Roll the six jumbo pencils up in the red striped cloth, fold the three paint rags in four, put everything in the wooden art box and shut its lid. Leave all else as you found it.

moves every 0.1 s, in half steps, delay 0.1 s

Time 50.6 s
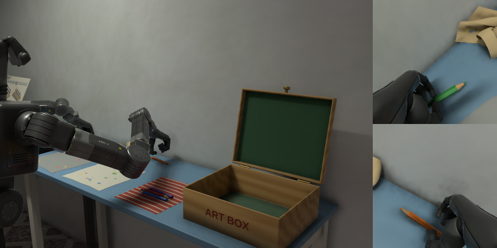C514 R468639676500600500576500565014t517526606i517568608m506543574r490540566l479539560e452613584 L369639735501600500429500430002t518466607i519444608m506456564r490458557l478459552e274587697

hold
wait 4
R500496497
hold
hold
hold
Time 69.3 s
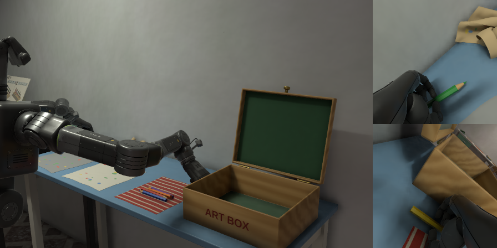C514 R514649585500600500575500434014t517526606i517567608m507544574r490540566l478539560e458591531 L369639735501600500429500430002t518467607i519444608m506456564r490458557l478459552e274588697

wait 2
Rt500505500i500495500
hold
Ri500495500
R497498500t500502500i500495500
Rt500502500
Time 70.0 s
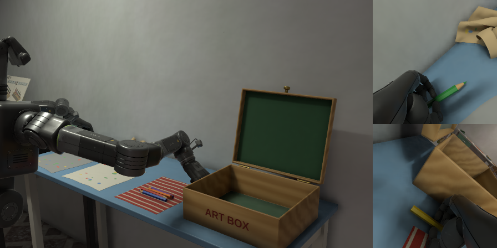C514 R514649585500600500575500434008t517531606i518562607m507544574r490540566l478539560e458591531 L369639735500600500429500430002t518467607i519444608m506456564r490458557l478459552e274588697

Rt500502500i500495500
Rt500503500i500495500
R497500500t500500499i500499499
R497500500t501502498i501498498m500500498r500500498l501500498
Rt501503498m500500497r500500497
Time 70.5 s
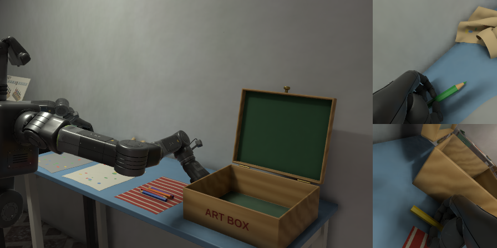C514 R514649585501600500575500434004t517532606i518558607m507544573r490540566l479539559e458591531 L369639735500600500429500430002t518467607i519444608m506456564r490458557l478459552e274588697

Ri501497499m500500497r500500497l501501497
Rt500503499m500500497r500500497
Rm500500497r500500497l500500498
Rm500500497r500500497l500500498
hold
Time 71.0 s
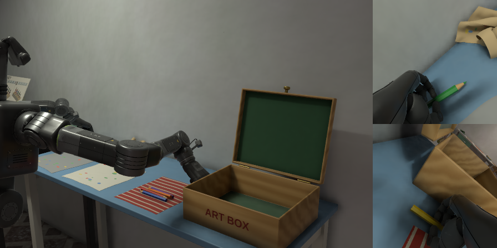C514 R514649585500600500575500434002t518534606i519558607m507544569r490540561l479540556e458591531 L369639735501600500429500430002t518467607i519444608m506456564r490458557l478459552e274588697

Ri500496499m500500497r500501498l500501498
hold
hold
Rm500501499r500501498l500501499
R497500500
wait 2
R499492498
R499484498
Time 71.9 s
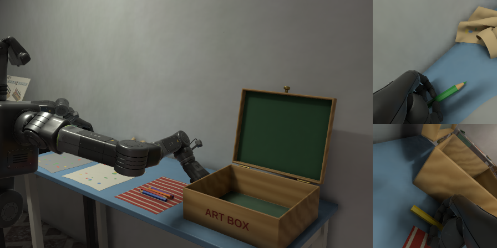C514 R514649585501600500575500434003t518534606i518558607m507545565r490542557l478541552e458591531 L369639735501600500429500430002t518467607i519444608m506456564r490458557l478459552e274588697

R499478498
R497474500
R493468501500498500500
R490458503500494500500
R485446504500490500500
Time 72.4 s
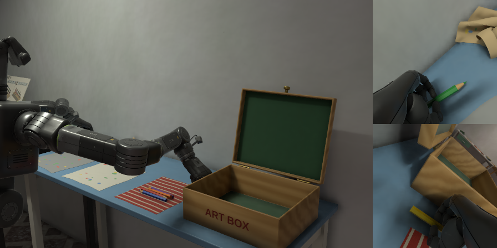C514 R514643585500600500576500435002t518534606i518557607m507545565r490542557l478541552e458589530 L369639735500600500429500430002t518467607i519444608m506456564r490458557l478459552e274588697

R482438504498488501500
R477450503500480500500
R471468502500472500500
R468484502500468500500
R468492502500466500500
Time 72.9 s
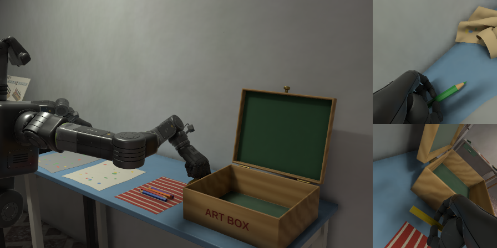C514 R509633586500600500586500449002t518534606i518557607m507545565r490542557l478541552e456580524 L369639735500600500429500430002t518467607i519444608m506456564r490458557l478459552e274588697

R468496502500466500500
R468496502500466500500
R468494502501468502500
R467494500501468502500
R466496501501466502500t500503499i501496498r500501500
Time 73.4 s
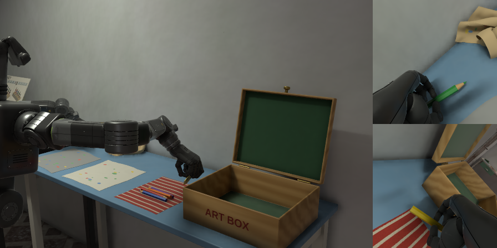C514 R502632586500600500596500473002t518534606i518557607m507545565r490542557l478541552e453570519 L369639735500600500429500430002t518467607i519444608m506456564r490458557l478459552e274588697

R466496501500466500500
R468494502500466500500
R467494500500466500500
R468496502500468500500
R468496502500468500500
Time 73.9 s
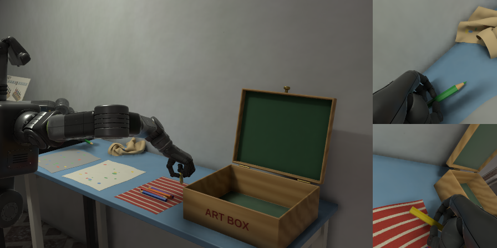C514 R494632587500600500600500505002t517534606i519557607m507545565r490542557l478542552e446556513 L369639735500600500429500430002t518467607i519444608m506456564r490458557l478459552e274588697

R468494502500468500500
R467494500501466502500
R467494500503466500500
R468496502502466499500
R468496502500466500500
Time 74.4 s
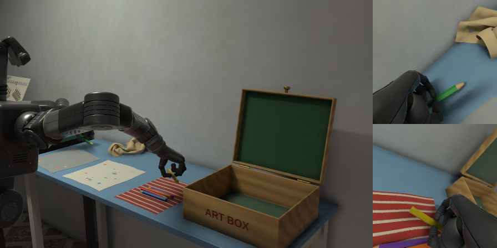C514 R487631587500600500595500530002t517534606i519557607m507545565r490542557l478542552e442550510 L369639735500600500429500430002t518467607i519444608m506456564r490458557l478459552e274588697

R468496502500468500500
R467494500500468500500 Lt500496498i500504498
R466496501500466500500
R467500500500466500500
R467506500500468500500
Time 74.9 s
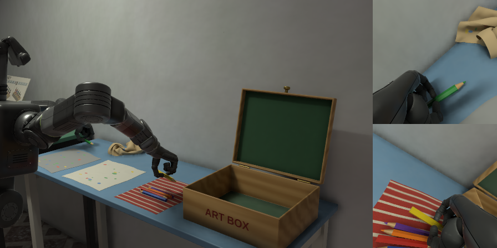C514 R478631588500600500581500559002t517534606i519557607m507545565r490542557l478542552e436543508 L369639735500600500429500430002t518466607i519444608m506456564r490458557l478459552e274588697

R469520499500470500500
R472534499501474502500
R476536498501482502500
R482528499500488500500
R489514499
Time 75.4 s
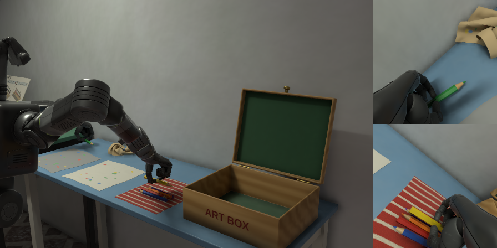C514 R472637587500600500567500574002t517534606i519557607m507545565r490542557l478542552e436543508 L369639735500600500429500430002t518466607i519444608m506456564r490458557l478459552e274588697

hold
hold
hold
R497500500
R497504500
R497508500502502499500
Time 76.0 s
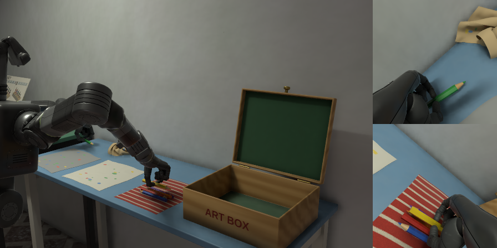C514 R471640587500600500565500576002t517534606i519557607m507545565r490542557l478542552e437545508 L369639735501600500429500430002t518466607i519444608m506456564r490458557l478459552e274588697

R497510500502504499500
R496510501500506500500
R496510501500506500500
R497510502500506500500
R497510500
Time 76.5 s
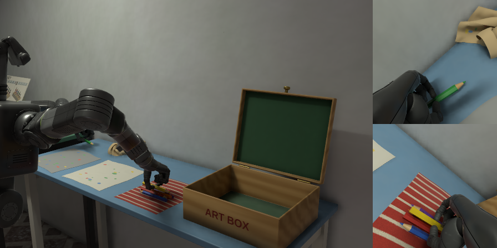C514 R471643588500600500568500573002t517534606i519557607m507545565r490542557l478542552e439550507 L369639735500600500429500430002t518466607i519444608m506456564r490458557l478459552e274588697

R497506500500502500500
R499502498i500497499
R497500500t500501500i500499500
Rt500499500i500501500
Rt500498500
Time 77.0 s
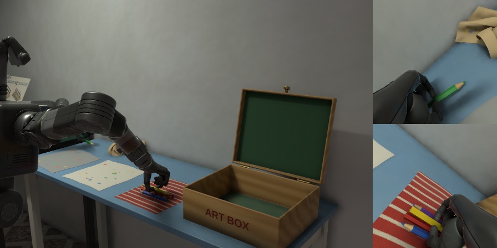C514 R471644588500600500569500572003t517534607i519558608m507545565r490542557l478542552e439551507 L369639735500600500429500430002t518466607i519444608m506456564r490458557l478459552e274588697

Rt500498500i500502499
Rt500497500i500503499
Rt500494501i499507500m500499503r500500502l500499502
Rt500496500i499507501m500499506r500500504l501498503
Rm500500506l500499502
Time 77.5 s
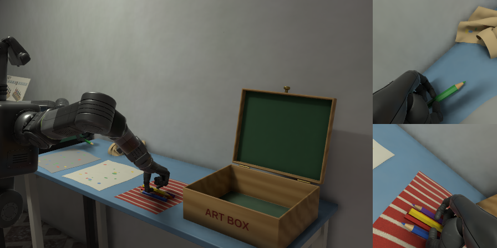C514 R471644588500600500569500572011t517528607i518563607m507544566r490542559l478541554e439551507 L369639735500600500429500430002t518466607i519444608m506456564r490458557l478459552e274588697

Rm499500505r499500503l501498503
Rm499500504r500498504l501499503
hold
Rr500499503l500500502
hold
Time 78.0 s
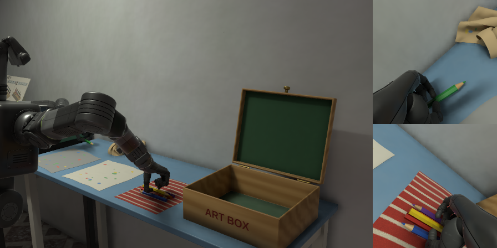C514 R471644588500600500569500572013t517527607i518567608m506544574r490541565l479539559e439551507 L369639735500600500429500430002t518466607i519444608m506456564r490458557l478459552e274588697

Rl500500501
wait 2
R499490498
R499482498
R497472500
R497466500500502500500
R497466500 Lt499496498
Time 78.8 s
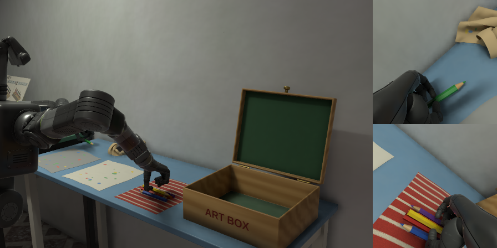C514 R471642588500600500569500572013t517527607i518567608m506544574r490541566l479539559e438549507 L369639735500600500429500430002t518466607i519444608m506456564r490458557l478459552e274588697

R499468498
R497476500
R499482498
R497490500
hold
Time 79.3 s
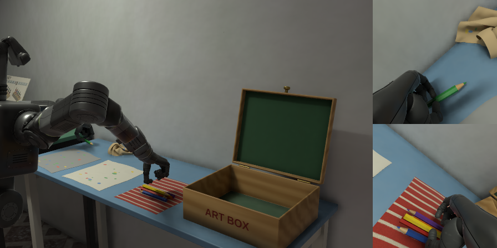C514 R471635588500600500570500572013t517527607i518567608m506544574r490541566l479539559e435543507 L369639735500600500429500430002t518466607i519444608m506456564r490458557l478459552e274588697

hold
hold
R497482502 L498492497
R495466506e489484499 L498486494
R493448511 L497478492
R491438515 L495474491
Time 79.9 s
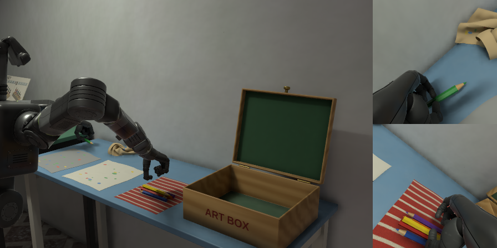C514 R470630589500600500569500572013t517527607i518567608m506544574r490541566l479539559e433540507 L369637734500600500429500430002t518466607i519444608m506456564r490458557l478459552e274587697

R486434518 L496472488
R482440526500498500500t500499500i500501500 L497472487
R477452536500492500500 L499472486
R472462542500486500500t499498500i499502500 L498474484
R468474550502484499500 L498478481
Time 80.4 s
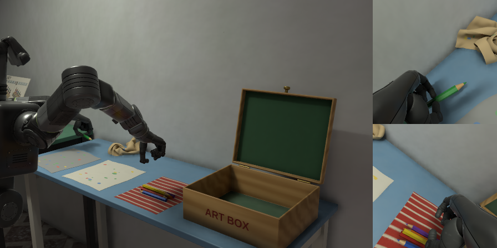C514 R466617596500600500566500575015t517526607i517568608m506544574r490541566l479539559e431534510 L368631731501600500429500430002t518466607i519444608m506456564r490458557l478459552e273584698

R465480555502482499500t500498500i500502500 L498480481500496500500
R463484559500482500500 L501482479500494500500
R461484561500482500500i500501500 L500484477500492500500
R461486561500482500500t500499500 L500486474500490500500
R460486559500482500500t500499500i500501500e541522536 L499488473500490500500
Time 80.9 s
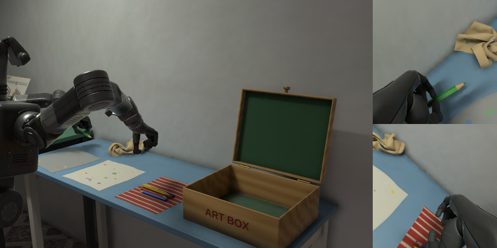C514 R458613610500600500555500584018t517524607i517570608m506544574r490541566l479539559e437537514 L369627726501600500432501427002t518466607i519444608m506456564r490458557l478459552e273583698

R460486559501482502500e539518540 L499490470500490500500
R461486561503482500500t500498500i500502500e536510546 L499490470500490500500
R461484561502482499500 L501488472500490500500
R461484561502480499500 L499488473498490501500
R461484561500480500500 L499490473498492501500
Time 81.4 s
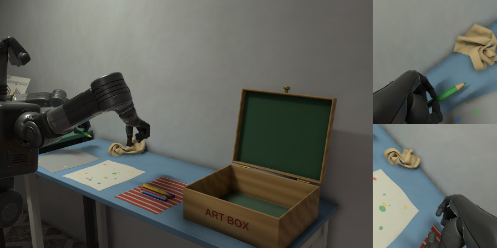C514 R447610626501600500539500592022t517521607i517572608m506544574r490541566l479539559e448539529 L369625719500600500439500420002t518466607i519444608m506456564r490458557l478459552e274582698

R461484561501482502500t499499500i499501500 L498490471500492500500
R461484561501482502500 L499490470500490500500
R460484559503482500500t499498500i499502500 L499490470500490500500
R463486554502484499500t500499500 L500490474500492500500
R468488547502486499500t500499500 L500492477500492500500
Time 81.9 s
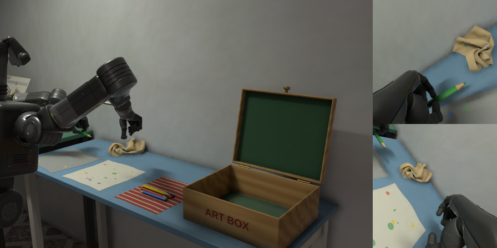C514 R439607640500600500526500597024t516520607i516574608m506544574r490541566l479539559e448531542 L370623712500600500445500416002t518466607i519444608m506456564r490458557l478459552e276581698

R477490536500488500500 L499492483
R483492524501492502500 L499494486498496501500
R489496511501496502500
hold
hold
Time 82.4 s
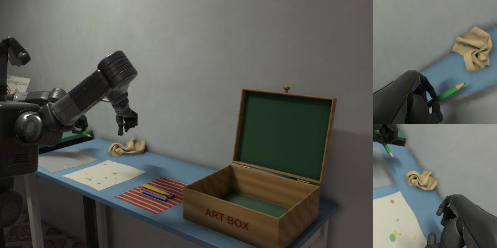C514 R434606647500600500519500598025t516519607i516574608m506544574r490541566l479539559e447527552 L370622709500600499449500414002t518466607i519444608m506456564r490458557l478459552e278580699

hold
hold
R499496498
R500496497 L499498498
L499498498502500499500
R500498497
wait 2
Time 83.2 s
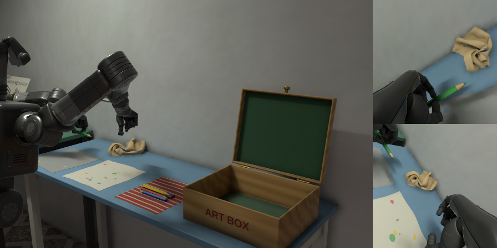C514 R435606647500600500519500598025t516519607i516574608m506544574r490541566l479539559e447528551 L370622709500600500448500414002t518466607i519444608m506456564r490458557l478459552e278580699

hold
B499498500
B497492498
B493484497
B489475495
B485467493
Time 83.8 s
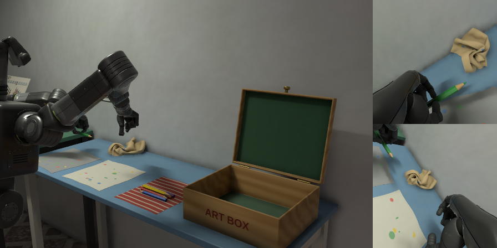C514 R437605643500600500519500598025t516519607i516574608m506544574r490541566l479539559e451528545 L373622706501600500448500415002t518466607i519444608m506456564r490458557l478459552e283580694

L504496495501500502500 B482459491
L502498496 B479453490
L500498497 B476447489
B474442488
B472438487
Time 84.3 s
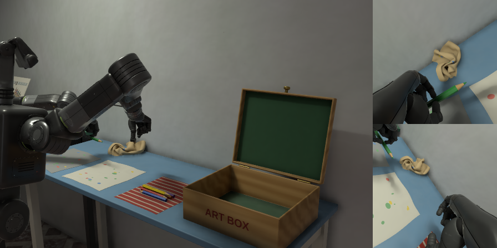C514 R453606621500600500522500598025t516519607i516574608m506544574r490541566l479539559e462528524 L390622685500600500445500416002t518466607i519444608m506456564r490458557l478459552e298580678

B471435487
B470435486
B471435486
B471434486
B472437487
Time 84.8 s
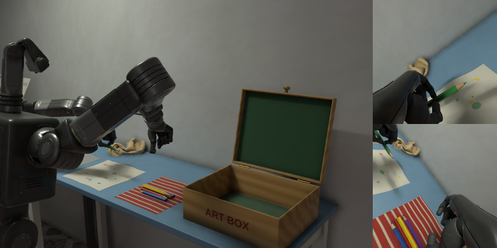C514 R476606584500600500527500596025t516519607i516574608m506544574r490541566l479539559e480528488 L416622651500600500441500419002t518466607i519444608m506456564r490458557l478459552e324580649

B473440488
B475444488
B477449490
B480456491
B484464492
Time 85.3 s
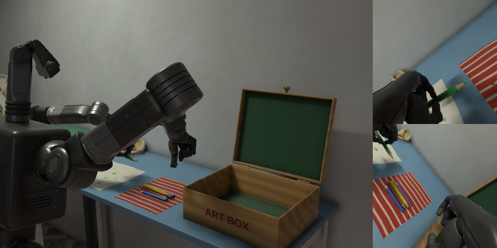C514 R496606547500600500531500595025t516519607i516574608m506544574r490541566l479539559e497528449 L440622617500600500438500422002t518466607i519444608m506456564r490458557l478459552e349580617

B487471493
B491479496
B495487498
hold
hold
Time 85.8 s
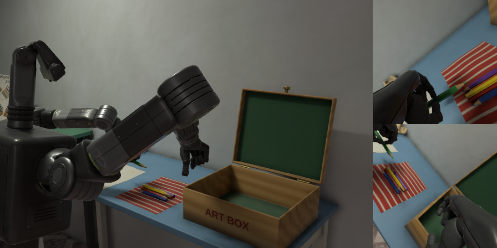C514 R503606534500600500533500594025t516519607i516574608m506544574r490541566l479539559e501527438 L448622605500600500436500423002t518466607i519444608m506456564r490458557l478459552e356580608

hold
hold
hold
hold
hold
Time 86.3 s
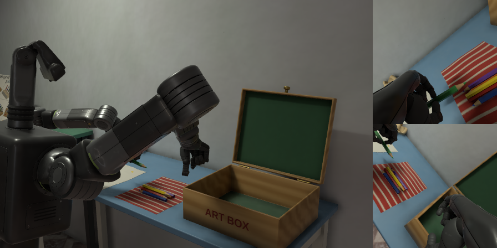C514 R503606534500600500533500594025t516519607i516574608m506544574r490541566l479539559e501528438 L448622605500600500436500423002t518466607i519444608m506456564r490458557l478459552e356580609

hold
L505502494499500498500
L512506486
L520510474498500497500
L527514469496500495500
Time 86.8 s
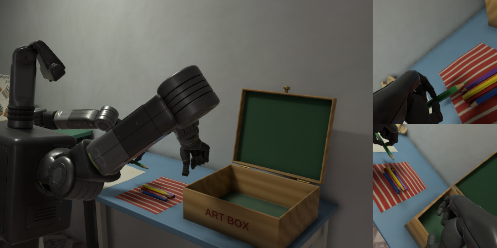C514 R503606534500600500533500594025t516519607i516574608m506544574r490541566l479539559e501528438 L450623604501600499436500423002t518466607i519444608m506456564r490458557l478459552e357581609

L530516467495500494500
L531516465495500494500
L530516467495500494500
L530516467495500494500
L530516467495500494500
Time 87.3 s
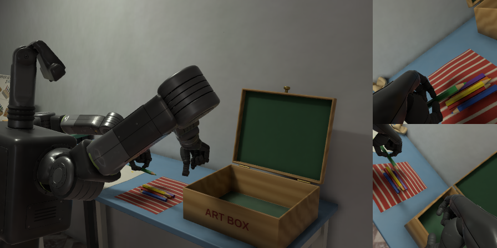C514 R503606534500600500533500594025t516519607i516574608m506544574r490541566l479539559e501528438 L458627595505600495436500423002t518466607i518444608m506456564r490458557l478459552e364584608

L531516465495500494500
L529518469498500494500
L525524473496500495500
L517530479
L511536484t499497499i501505497
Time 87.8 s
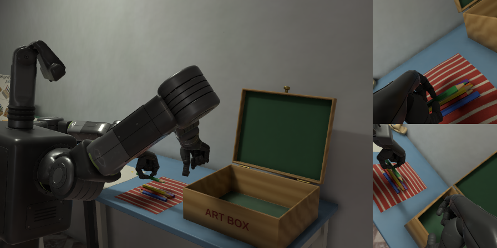C514 R503606534500600500533500594025t516519607i516574608m506544574r490541566l479539559e501528438 L466633588510599492436500423002t518466607i518444608m506456564r490458557l478459552e372588606

L505538491
L504536495
L500526497500500497500
L499520498t500497499i501504498
L497508500t500499499i500501499
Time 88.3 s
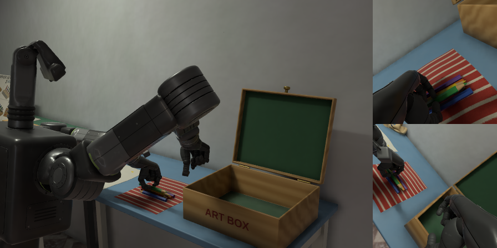C514 R503606534500600500533500594025t516519607i516574608m506544574r490541566l479539559e501528438 L468642586510599492436500423002t517467607i519444608m506456564r490458557l478459552e374593604

Lt500500499i499500500
L497498500t499500500i500501500
Lt500500501i500501500
hold
hold
